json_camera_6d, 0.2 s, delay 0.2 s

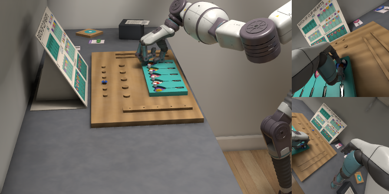R -11 -480 2154, 0 92 40, -88 19 -43, 119, tips 21 -14 152, 30 130 154, 6 130 155. L 19 -135 1982, -5 92 38, 93 -9 34, 7, tips 24 -37 133, 27 -74 136, 9 -55 81. Camera 696, 0 -92 -40
{"right": {"position": [-0.011, -0.480, 2.154], "rotation": [0.469, 0.348, -0.812, -0.883, 0.189, -0.429], "gripper": 0.119, "thumb": [0.021, -0.014, 0.152], "index": [0.030, 0.130, 0.154], "middle": [0.006, 0.130, 0.155]}, "left": {"position": [0.019, -0.135, 1.982], "rotation": [-0.351, -0.370, 0.860, 0.935, -0.088, 0.344], "gripper": 0.007, "thumb": [0.024, -0.037, 0.133], "index": [0.027, -0.074, 0.136], "middle": [0.009, -0.055, 0.081]}}

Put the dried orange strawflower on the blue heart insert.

{"right": {"position": [-0.011, -0.480, 2.154], "rotation": [0.469, 0.349, -0.811, -0.883, 0.189, -0.430], "gripper": 0.119, "thumb": [0.021, -0.014, 0.152], "index": [0.030, 0.130, 0.154], "middle": [0.006, 0.130, 0.155]}, "left": {"position": [0.019, -0.136, 1.982], "rotation": [-0.351, -0.370, 0.860, 0.935, -0.087, 0.344], "gripper": 0.008, "thumb": [0.024, -0.036, 0.133], "index": [0.027, -0.075, 0.136], "middle": [0.009, -0.054, 0.082]}}
